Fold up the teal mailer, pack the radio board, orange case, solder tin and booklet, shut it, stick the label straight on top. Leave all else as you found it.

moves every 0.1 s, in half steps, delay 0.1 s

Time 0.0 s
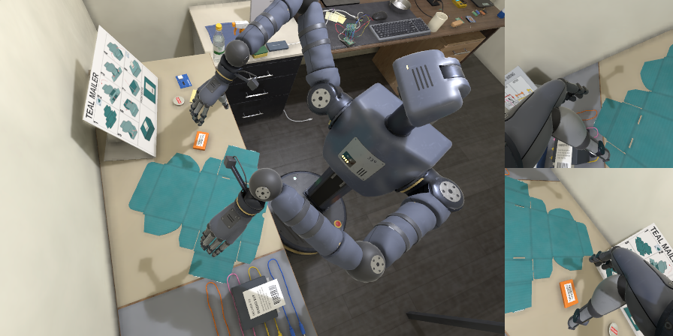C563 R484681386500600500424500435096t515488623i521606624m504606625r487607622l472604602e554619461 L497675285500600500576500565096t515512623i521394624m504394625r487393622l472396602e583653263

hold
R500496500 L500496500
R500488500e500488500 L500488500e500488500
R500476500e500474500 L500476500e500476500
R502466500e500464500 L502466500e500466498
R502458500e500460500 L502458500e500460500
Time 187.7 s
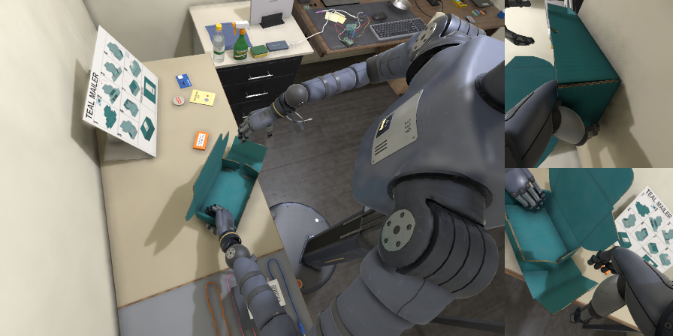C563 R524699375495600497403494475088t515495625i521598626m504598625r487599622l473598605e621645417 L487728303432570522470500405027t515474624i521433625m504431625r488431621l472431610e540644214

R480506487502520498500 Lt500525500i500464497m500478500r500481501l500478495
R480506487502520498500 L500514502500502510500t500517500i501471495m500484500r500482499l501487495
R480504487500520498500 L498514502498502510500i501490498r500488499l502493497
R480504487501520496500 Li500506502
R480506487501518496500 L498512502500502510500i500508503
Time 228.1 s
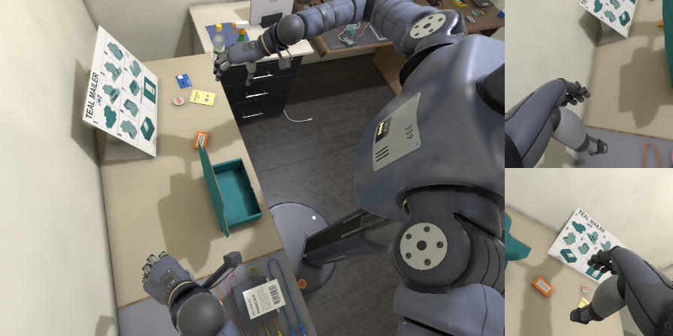C563 R499650396479598499403479491083t515498624i521596625m504596625r487596621l472597606e602608444 L474664254501600498580499440083t515502625i521404625m504404625r488403622l473403606e542595182

R500500498 B500500551
B500500556
L500500498 B500500560
R500498498 B500500564
B500500568
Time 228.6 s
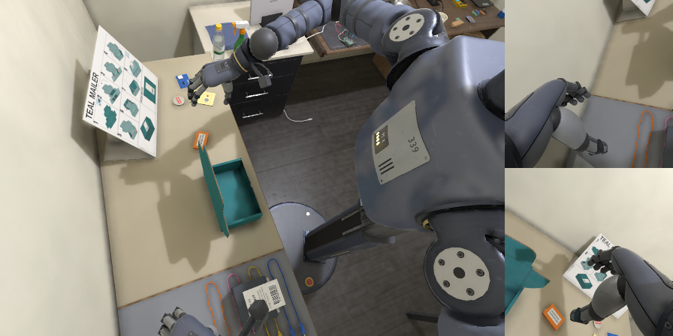C563 R482650371480598494407479471083t515498624i521596625m504596625r487596621l472597606e574608440 L488664227501600498591499459083t515502625i521404625m504404625r488403622l473403606e569595172

B500500571
R500500498 B500500574
B500500577
R500500500 L502500498 B500500579
B500500581
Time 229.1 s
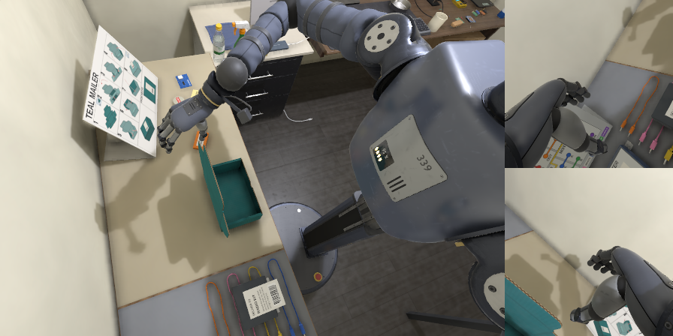C563 R468650328483598488421479443083t515498624i521596625m504596625r487596621l472597606e531608421 L519664194501600499599499489083t515502625i521404625m504404625r488403622l473403606e617595167

B500500582
B500500583
B500500583
B500500584
B500500583
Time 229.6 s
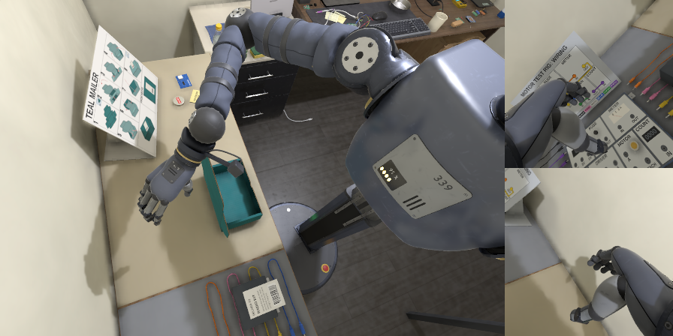C563 R468650288487598484440479423083t515498624i521596625m504596625r487596621l472597606e504608398 L555664174502600499598499518083t515502625i521404625m504404625r488403622l473403606e652595174

B500500582
B500500580
B500500579
B500500577
B500500574
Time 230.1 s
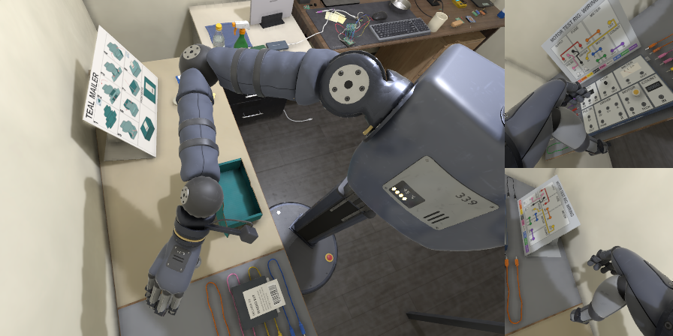C563 R480650246492598481467479408083t515498624i521596625m504596625r487596621l472597606e480608362 L599664165502600500588499548083t515502625i521404625m504404625r488403622l473403606e690595195

B500500570
B500500567
B500500563
B500501559
L498500500 B500501554
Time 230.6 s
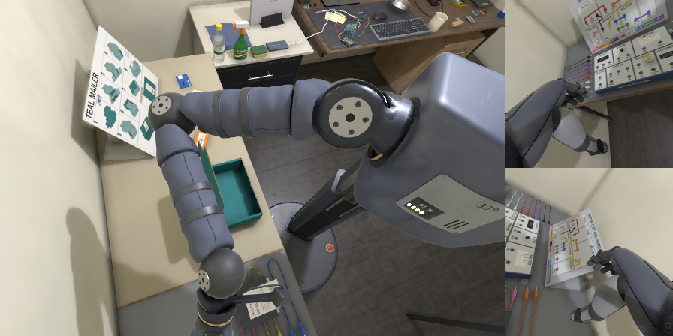C563 R500650216498598479492479403083t515498624i521596625m504596625r487596621l472597606e470608326 L636664168502600500573499569083t515502625i521404625m504404625r488403622l473403606e717595222

B500501549
B499501544
R498500502 L498498502 B499501539
B500501534
B500501529
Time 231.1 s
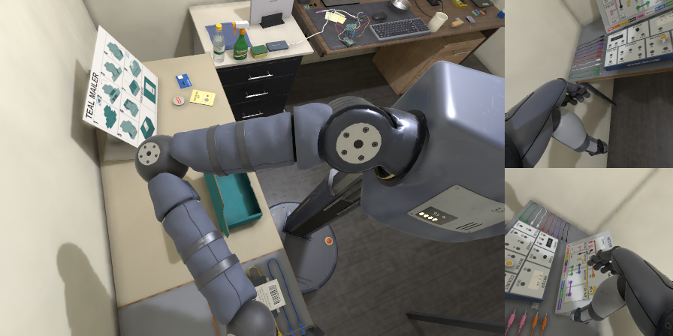C563 R517650199501598479509479403083t515498624i521596625m504596625r487596621l472597606e469608301 L659663175502600501559499580083t515502625i521404625m504404625r488403622l473403606e731595244

B500501522
B500501516
R498500502 L498500500 B500501510
hold
B495501500
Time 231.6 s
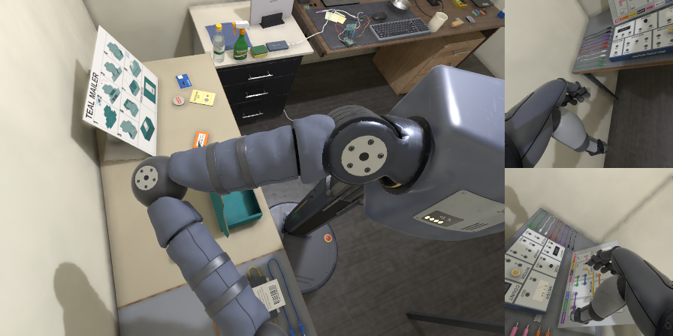C563 R525650193503598479516479404083t515498624i521596625m504596625r487596621l472597606e469608291 L668664179502600501554499584083t515502625i521404625m504404625r488403622l473403606e735595254

B485501500
B472500502
B461500505
L504494513 B453500505
B446500504
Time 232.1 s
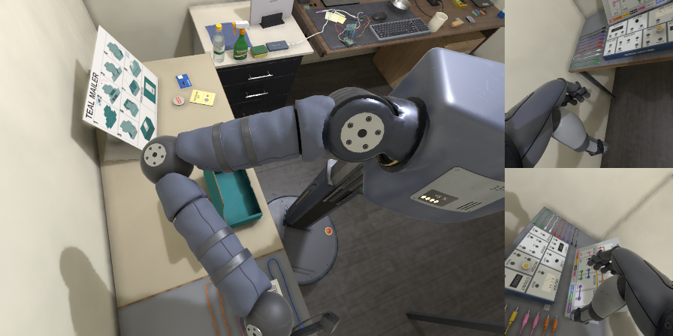C563 R527650210503598479515479403083t515498624i521596625m504596625r487596621l472597606e473608308 L670664194502600501555498584083t515502625i521404625m504404625r488403622l473403606e738595269

B440500505
B437499504
B437499504
B438499502
B441499501
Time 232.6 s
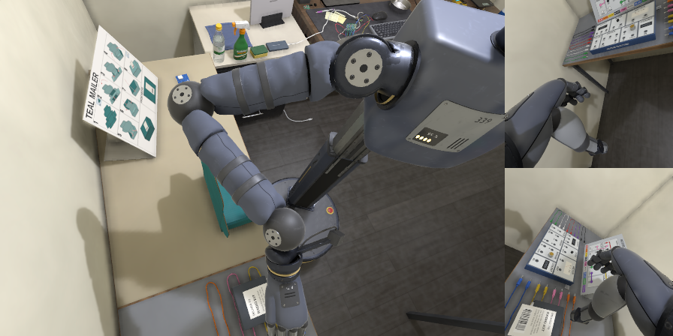C563 R534650240503598479516479404083t515498624i521596625m504596625r487596621l472597606e478608334 L677663225502600501554499584083t515502625i521404625m504404625r488403622l473403606e744595297

B447499501
B456499500
B465499500
B476499499
B487499498
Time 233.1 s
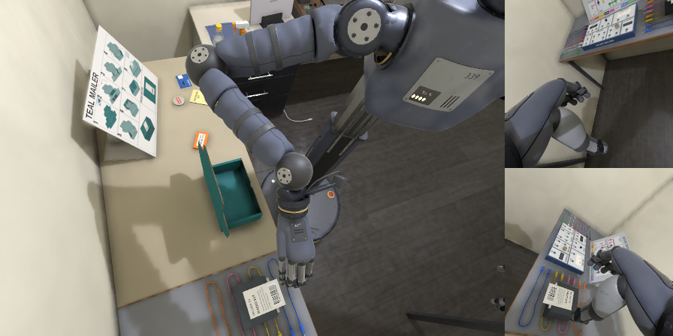C563 R539649265503598479516479404083t515498624i521596625m504596625r487596621l472597606e484608361 L683663251502600500554499584083t515502625i521404625m504404625r488403622l473403606e750595324

B496499496
B500499489
B501499479
R498500502 L496500499 B501499469
R497498506 B500499460
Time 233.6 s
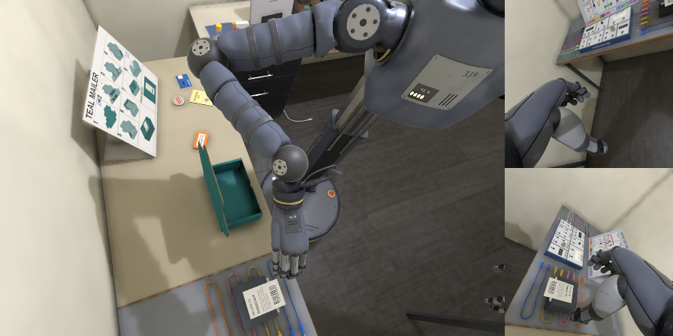C563 R533650271501598479511479403083t515498624i521596625m504596625r487596621l472597606e484607371 L676664248502600501558499581083t515502625i521404625m504404625r488403622l473403606e747596320

B500499452
R498500502500502500500 B500499445
L498500498 B500499438
B500499432
R500500502 B500499428
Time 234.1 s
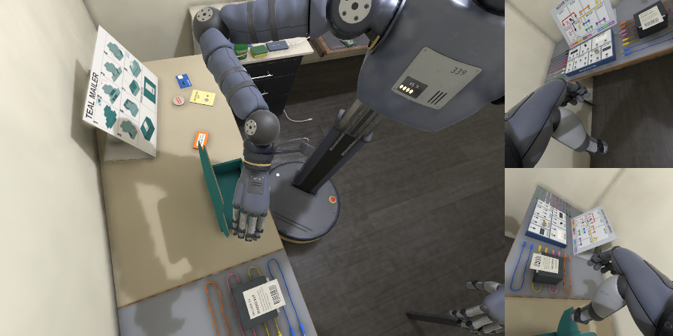C563 R514650290497598479491479403083t515498624i521596625m504596625r487596621l472597606e484608394 L649664240502600500573499568083t515502625i521404625m504404625r488403622l473403606e735596300

B500499425
B500499423
B499499422
L500500500 B499499422
R500500500 B500499424
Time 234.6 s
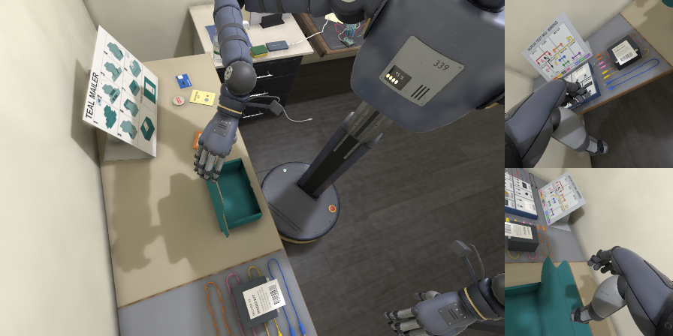C563 R492650326491598481463479410083t515498624i521596625m504596625r487596621l472597606e494607433 L607664238502600500590498544083t515502625i521404625m504404625r488403622l473403606e707596270

B500499427
B499499432
B499499437
R502498500 B500499444
B500499452
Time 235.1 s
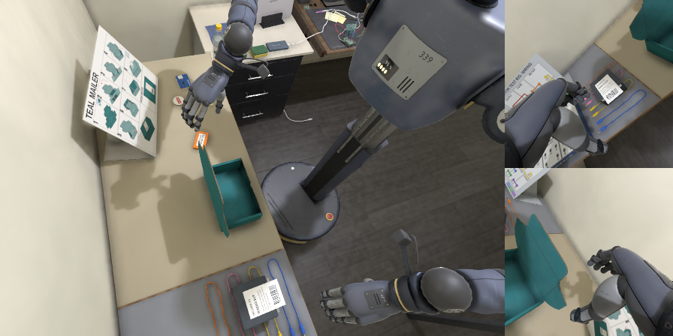C563 R482650362487598484440479423083t515498624i521596625m504596625r487596621l472597606e514607466 L570663247502600499598498519083t515502625i521404625m504404625r488403622l473403606e674596250

L502500498 B499499461
R501500496 B499499470
B499499479
B500499489
R500500498 L504500499
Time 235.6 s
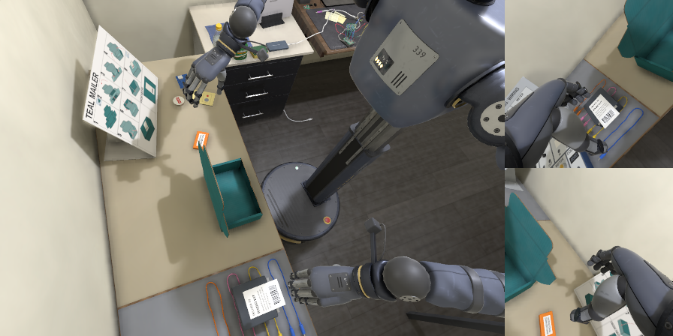C563 R481650378485598486431479431083t515498624i521596625m504596625r487596621l472597606e527608480 L554663254502600499600498506083t515502625i521404625m504404625r488403622l473403606e655596244

hold
R500500498
L500500500
hold
hold
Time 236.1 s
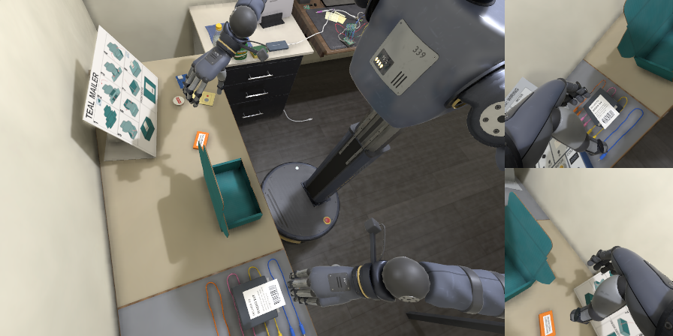C563 R481650378485598486431479431083t515498624i521596625m504596625r487596621l472597606e527608480 L554664254502600499600499506083t515502625i521404625m504404625r488403622l473403606e655595244

hold
B500500500
Rt500499500i499502500m500494499r500499500
Rt500496500i497505500m500473492r500483498l501492503
Rt500493499i495507499m501453470r501455482l504467502
Rt500492499i495507498m502457455r502447458l507445482
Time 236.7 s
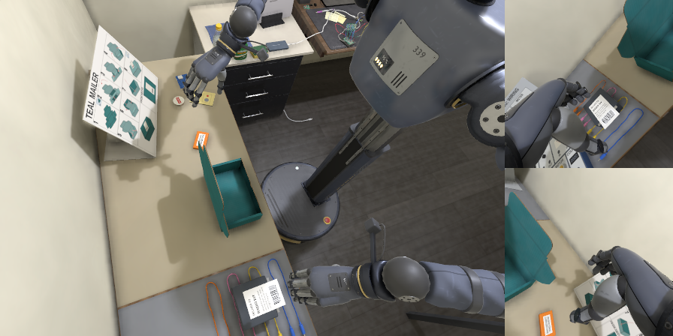C563 R481650378485598486431479431076t515494624i518601625m504568616r487576618l473586610e527608480 L554663254501600499600499506083t515502625i521404625m504404625r488403622l473403606e655595244

Rt500494499r503463452l506452457
Rm501493481l503476453
Rm500498493r501498487l500497472
Rm500500495l500501492
Rr500501495l500501497
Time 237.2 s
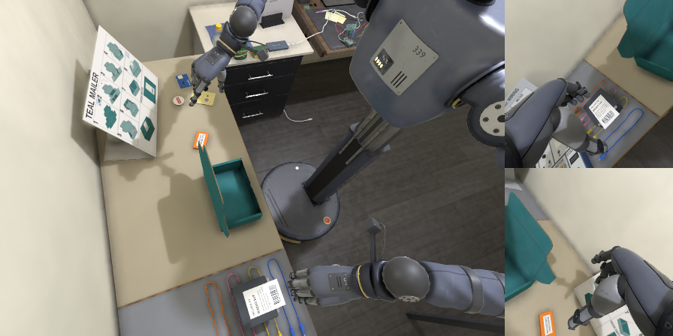C563 R481650378485598486431479431071t515488623i515605623m506543577r490539570l479538562e527608480 L554663254501600499600499506083t515502625i521404625m504404625r488403622l473403606e655595244

R500500502t500502501i500494502
R490506523500502498500t500510502i500483500
R478516549502506498500t500512502i500482497
R472520564503508496500t500513501i500487493
R471520568503506496500i501488484
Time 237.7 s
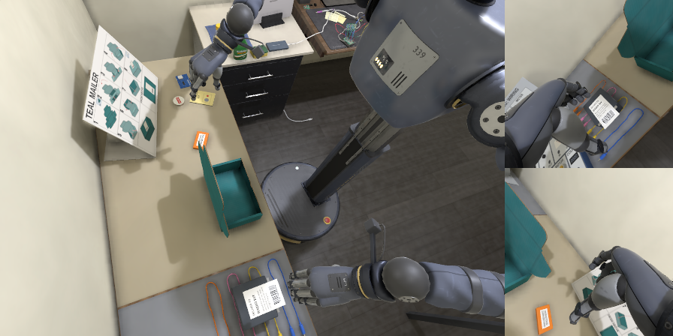C563 R478652385485598487429481432054t515497625i515587623m506544575r490540566l479539560e529605483 L554664254501600499600499506083t515502625i521404625m504404625r488403622l473403606e655595244

R473518567503506496500i501489486
R474520565503508496500t500501497i501490491
R472520564503508496500t500505493i500498498
R472520564503506496500t500510485i500496500
R472520564503506496500t501511484
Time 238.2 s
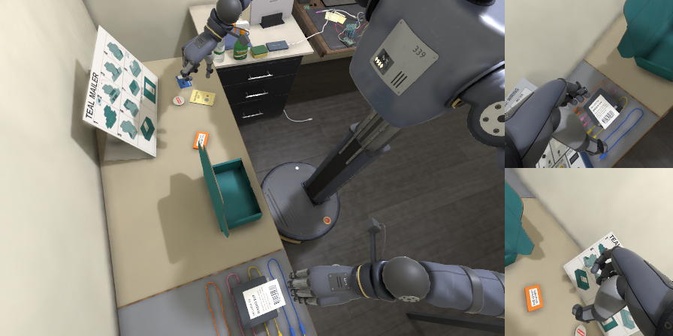C563 R470658404488599490424485437037t515507621i516574608m506544575r490540566l479539560e535596490 L554663254501600499600499506083t515502625i521404625m504404625r488403622l473403606e655595244

R472520564503508496500t501510488
R472520564503508496500t500506497i500498499
R474520565503508496500t500505500i501493497m500500498r500500499l500500498
R474520565502506498500t501504499i500501500m500500499r499500500l501500500
R472520564502506498500t501505497i501496499m500500499r500500499l500500499
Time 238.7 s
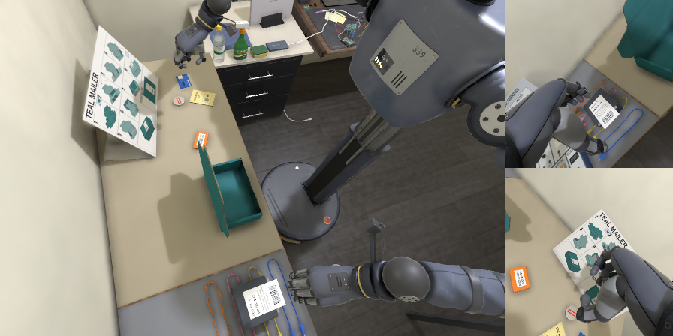C563 R462663422491599493419489442021t516520608i517568606m506544574r490540565l479539559e538591493 L554663254501600499600499506083t515502625i521404625m504404625r488403622l473403606e655595244

R472520564503508496500t500501498i499504501m500500501r500500501l500500501
R472520564503508496500
R472518564503506496500t500499500
R471520566503506496500
R474520565503508496500
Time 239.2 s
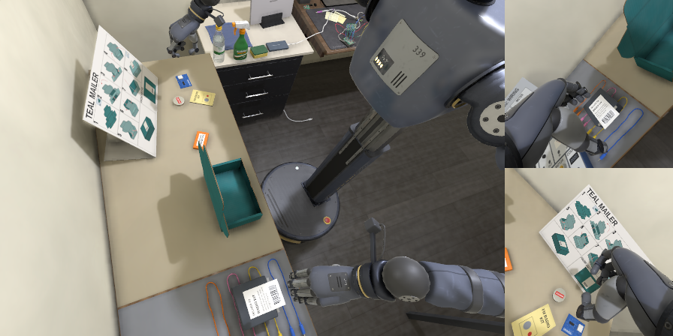C563 R454669440494600496415493447020t516522606i517572607m506544574r490540566l478539560e539590494 L554663254501600499600499506083t515502625i521404625m504404625r488403622l473403606e655595244

R474520565503508496500
R472520564503506496500
R472520564503506496500
R472520564503508496500
R472520564502508498500
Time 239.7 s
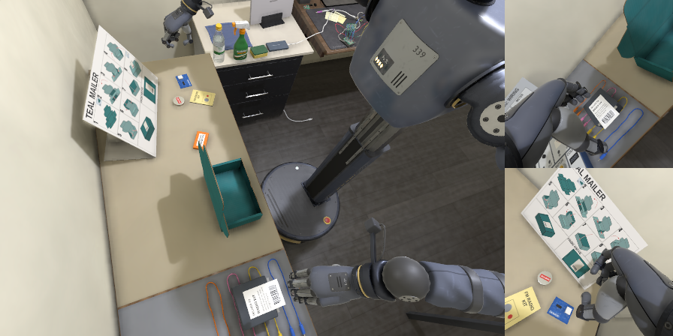C563 R446675460498600498411497454020t517522606i517572607m506544574r490540566l478539560e537595492 L554663254501600499600499506083t515502625i521404625m504404625r488403622l473403606e655595244

R474520565502506498500
R472518564505506497500
R481512542
R494504515502502500500
hold
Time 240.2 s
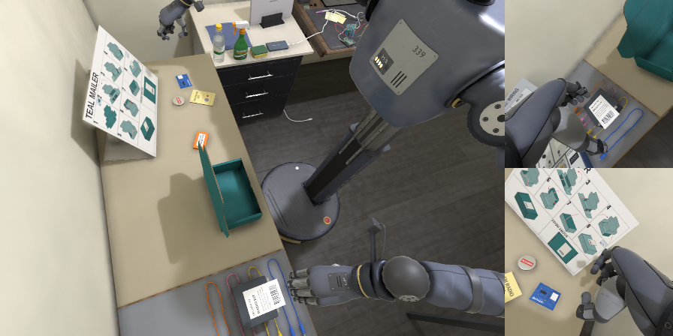C563 R440679473500600500409500457020t517522606i517572607m506544574r490540566l478539560e534601488 L554663254502600499600499506083t515502625i521404625m504404625r488403622l473403606e655595244

hold
hold
hold
R500502500 L500502500
R500510500e496504499 L500510500e500510500
R500522500e496516499 L500522500e500522500
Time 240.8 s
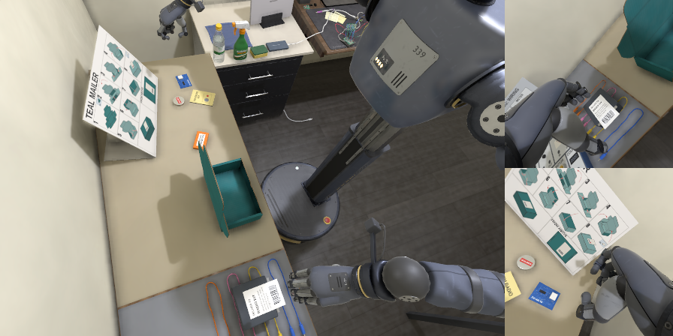C563 R440680473500600500409500458020t517522606i517572607m506544574r490540566l478539560e534601488 L554664254502600499600499506083t515502625i521404625m504404625r488403622l473403606e655596244

R498532500e498532500 L500534500e500534500
R500544500e500544498 L500544500e500542500
R500550498e499546496 L500550500e500544500
R500542500e498540498 L500540500e500538500
R500536500e500536500 L500536500e500536500
